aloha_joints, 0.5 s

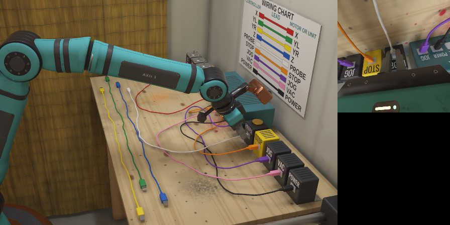R joints 5 19 87 8 44 -16, 948 -56 890, 51 6 -86, -11 99 0, 12. Camera 518 -1138 1587, 15 87 -48, 99 -17 0
[0.089, 0.325, 1.517, 0.146, 0.770, -0.272, 0.11]

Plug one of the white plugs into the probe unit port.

[0.089, 0.322, 1.524, 0.148, 0.759, -0.274, 0.24]
